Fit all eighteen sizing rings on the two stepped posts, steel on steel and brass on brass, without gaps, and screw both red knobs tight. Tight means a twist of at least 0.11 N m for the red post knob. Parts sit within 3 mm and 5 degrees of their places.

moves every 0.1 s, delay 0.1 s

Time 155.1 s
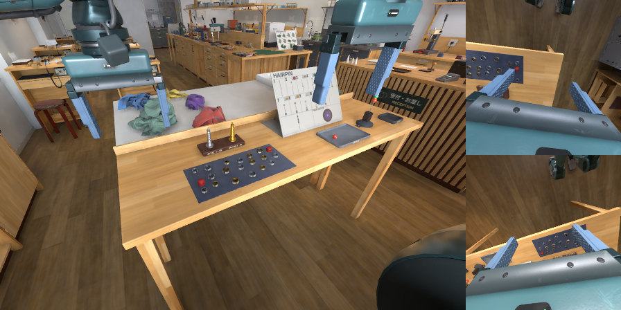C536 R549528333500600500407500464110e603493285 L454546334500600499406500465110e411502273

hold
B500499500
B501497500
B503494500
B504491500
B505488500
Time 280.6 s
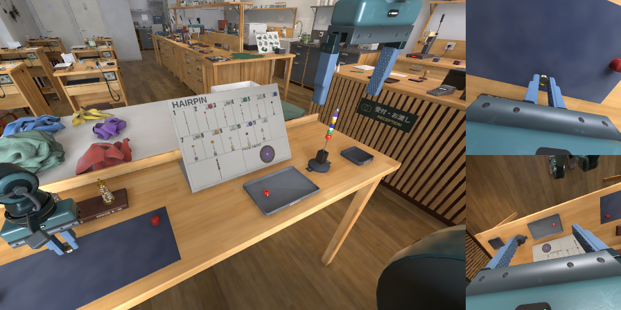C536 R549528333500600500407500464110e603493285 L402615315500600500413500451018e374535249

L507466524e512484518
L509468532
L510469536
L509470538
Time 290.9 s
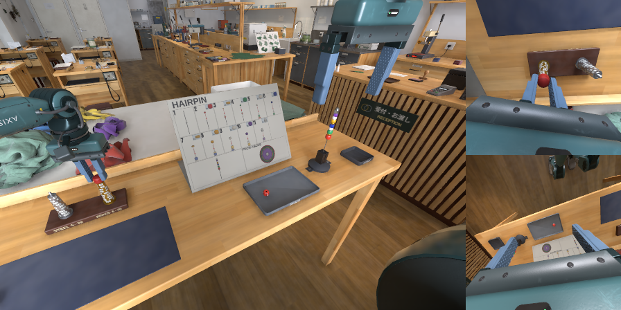C536 R549528333500600500407500464110e602493285 L407594353501600501401501484023e399532277

hold
L500500500500500500500
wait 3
L500500500500500500510
L500500500500500500508
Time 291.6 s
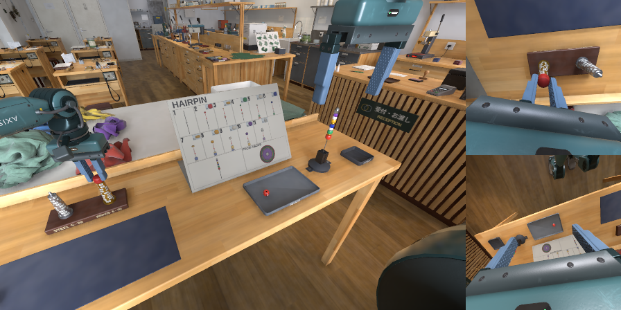C536 R549528333500600500407500464110e602493285 L407594353501600501401501485023e399532277

hold
hold
L500500500500499500500
L500501499499482501500
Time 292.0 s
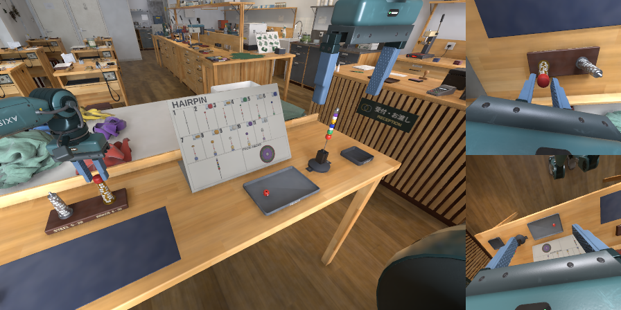C536 R549528333500600500407500464110e603493285 L407594352501600501401502485031e399532277

L499501499499460501500
L500501499500447500500
L499500500500444500500
L499500500500443500500
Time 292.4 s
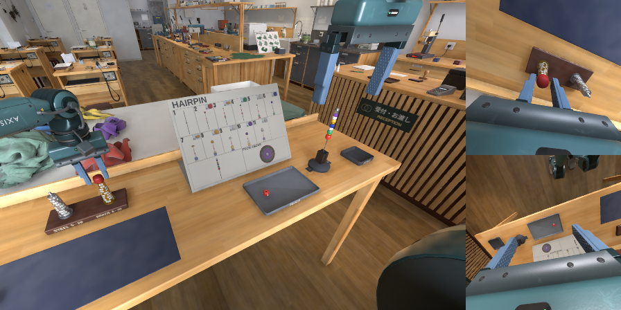C536 R549528333500600500407500464110e602493285 L407595352500600500425500434031e399531277

L500500500501444500500
L501500500501444500500e501493499
L500500500501444499500
L500500500501444499500
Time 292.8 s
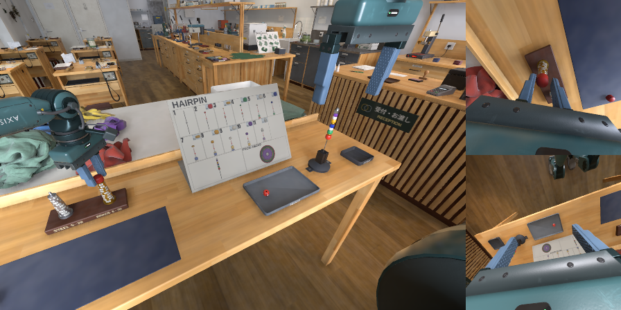C536 R549528333500600500407500464110e603493285 L407595352500600500496500400031e400530278

L500500500500443499500
L500500500500444500500
L500500500500444500500
L500500500501444500500
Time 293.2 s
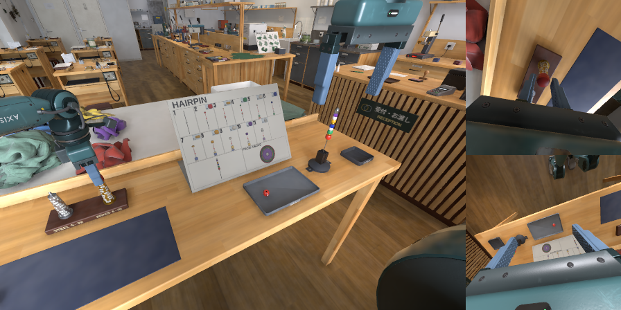C536 R549528333500600500407500464110e603493285 L407595352500600500569500428031e400529278

L500499500501443500500e503493501
L500500500500444500500
L500500500500443499500
L500500500501444499500
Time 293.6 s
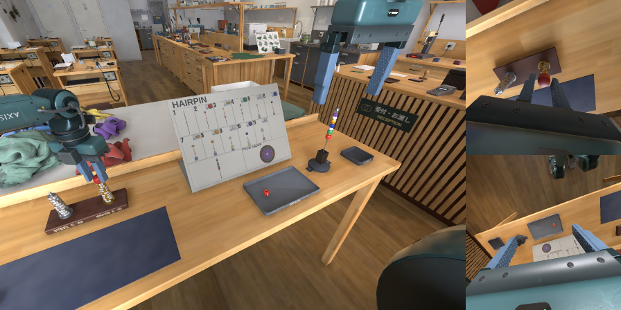C536 R549528333500600500407500464110e602493285 L407595352500600500600500501031e401526278

L500499500501444500500
L500500500500443500500
L500500500500444500500
L500500500500445500500
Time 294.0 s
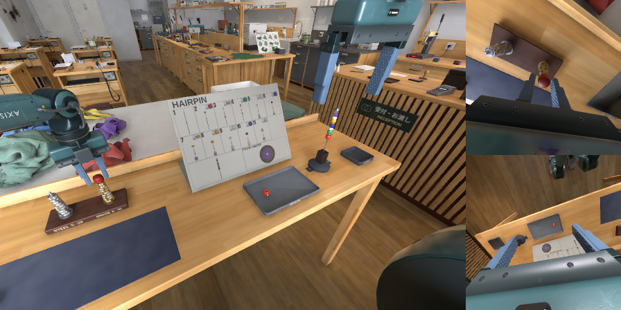C536 R549528333500600500407500464110e602493285 L407595352500600500568500573031e402525278

L500500500500444500500e500502500
L500500500501443500500
L500501500501444499500
L500500500500444499500
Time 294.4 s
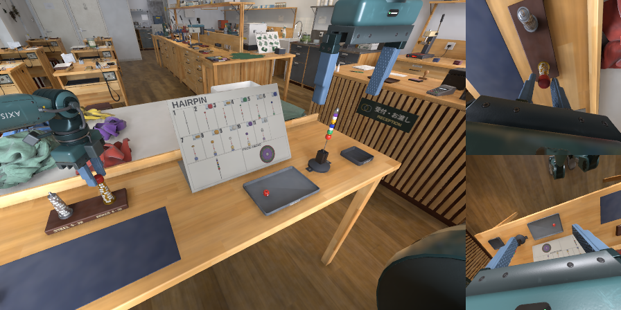C536 R549528333500600500407500464110e603493285 L407595352499600500494500600031e403525278

L500500500500444500500e499504500
L500499500500444500500
L500500499500445499500
L500500500500462500500
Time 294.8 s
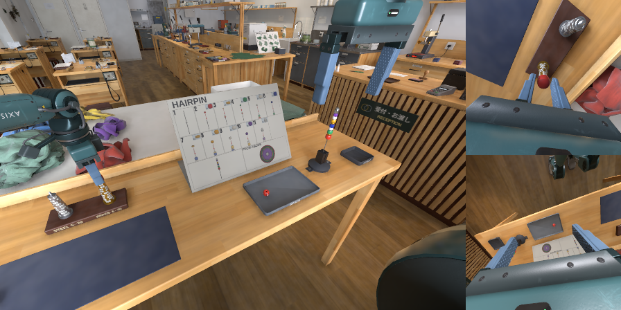C536 R549528333500600500407500464110e603493285 L407595352500600500424500565031e403525278

L500500500500483500500
hold
L500500500
hold
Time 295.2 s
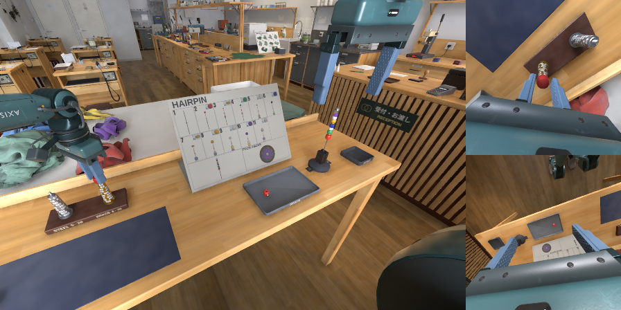C536 R549528333500600500407500464110e603493285 L407595352500600500410500544031e403525278

hold
hold
L501500500
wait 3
L500500500500500500482
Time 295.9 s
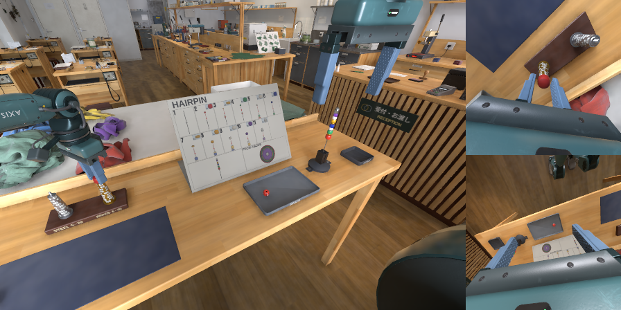C536 R549528333500600500407500464110e602493285 L408595352500600499410501544031e403525278

hold
hold
hold
L501500500500509500500
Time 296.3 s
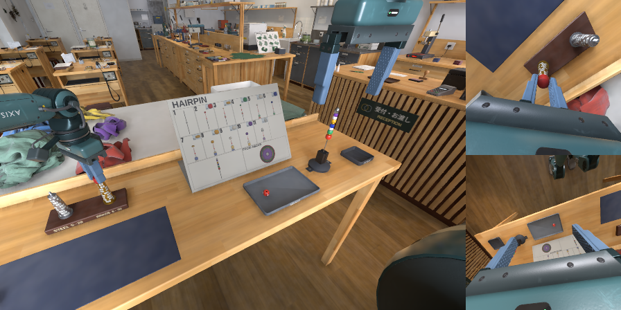C536 R549528333500600500407500464110e603493285 L407595352500600500410500544023e403525278

L501501500500529500500
L501501500500547500500
L501501499500555500500
L501501499499557500500
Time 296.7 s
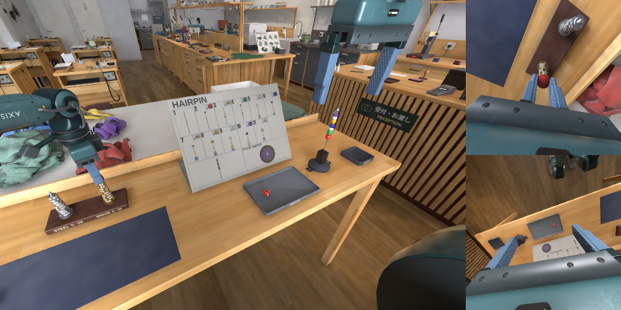C536 R549528333500600500407500464110e603493285 L407595352500600500440500580023e402526278

L501501499499557501500
L502501499500557501500
L502501499499557500500
L502501498499557500500
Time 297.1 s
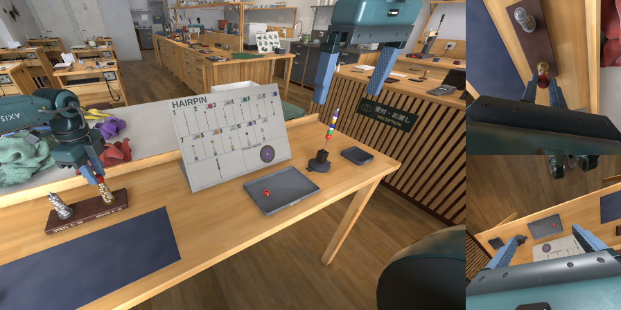C536 R549528333500600500407500464110e603493285 L407595352499600500507500600023e401527278

L502501498499558500500
L502501498499557500500
L502501498499557500500
L501501497498557500500e500501500
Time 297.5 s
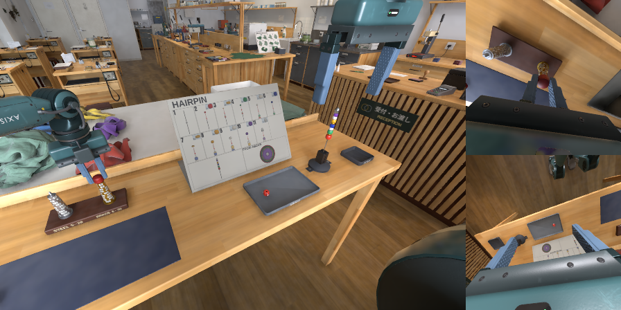C536 R549528333500600500407500464110e603493285 L407595353500600501583500556023e400529277

L501501497498557500500
L501501497498557501500
L501501497499557501500
L500501497499557501500
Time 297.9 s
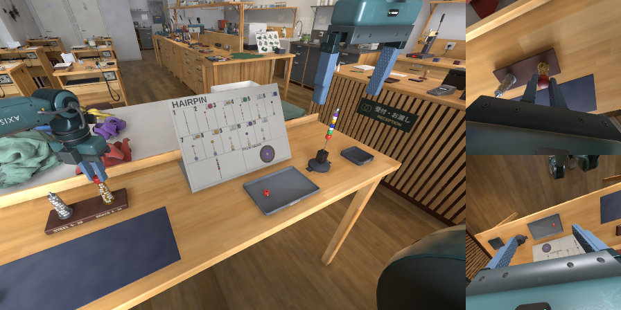C536 R549528333500600500407500464110e603493285 L408595353500600501598500478023e400530277

L500501497499557501500
L500501497498557501500
L500501498498557501500
L500501498499557501500
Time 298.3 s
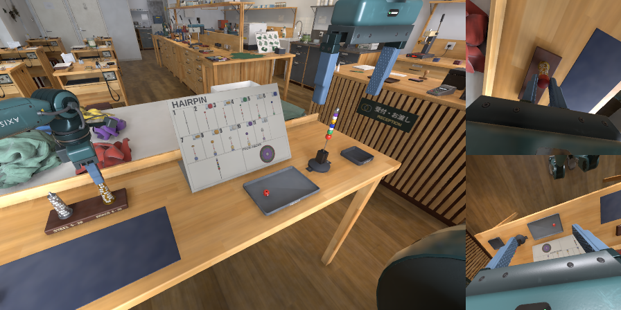C536 R549528333500600500407500464110e603493285 L408595353500600501551501414023e399532277

L500501498499557500500
L499501498499557500500
L499501498499557501500
L499501498499556501500
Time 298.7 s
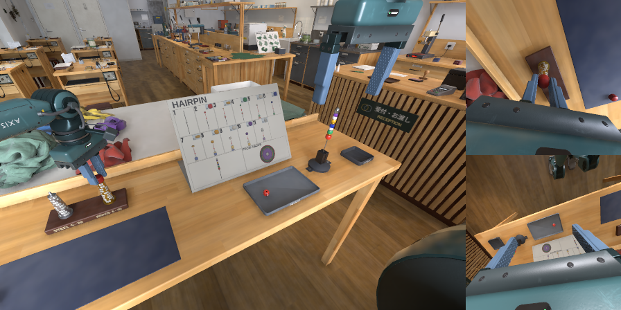C536 R549528333500600500407500464110e602493285 L408595352501600501473501404023e399534277

L500501499499556501500e501499500
L500501499499557500500
L500501499499557500500
L500501499499548501500
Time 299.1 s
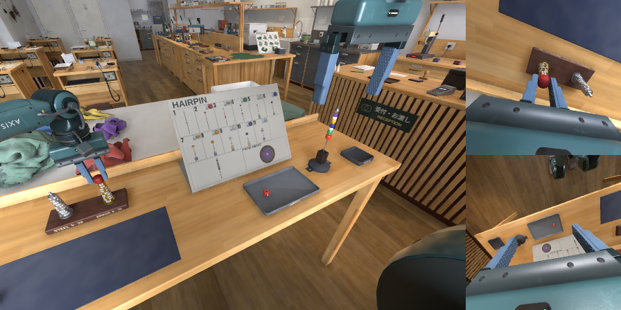C536 R549528333500600500407500464110e603493285 L408595352501600500411501454023e399534277

L500501499499527501500
hold
hold
L500501499500500500510
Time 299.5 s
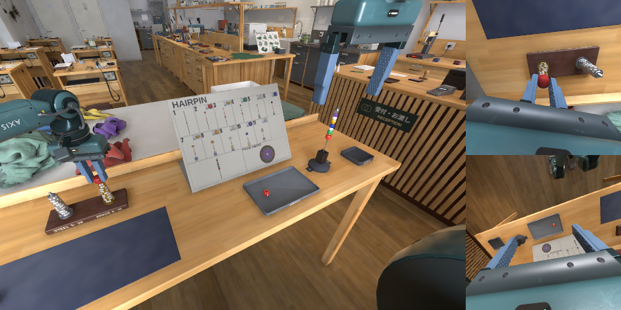C536 R549528333500600500407500464110e603493285 L407595352500600500401501486023e399535277

L500501499500500500508
L500500500
hold
L500500500500498500500
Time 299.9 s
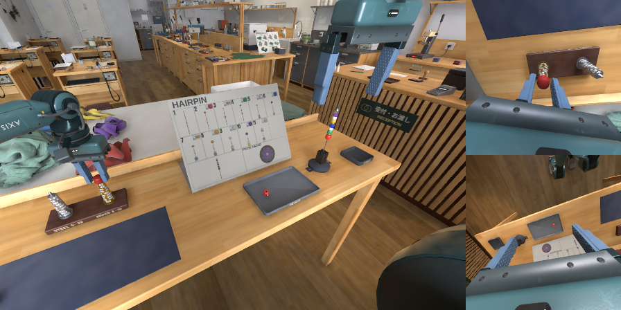C536 R549528333500600500407500464110e603493285 L408595352501600500401501486031e398535277

L500500500500481500500
L500500500500460500500
L500500500500448500500
L500500500500445500500
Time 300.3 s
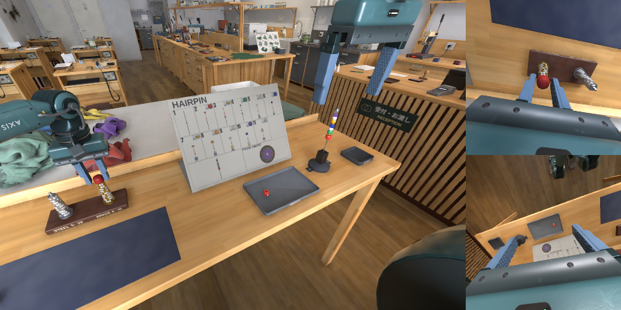C536 R549528333500600500407500464110e603493285 L408595352500600500413500451031e398535277

L500499501500444500500
L500499501501444500500
L500500500501444500500e500494499
L500501499501444499500
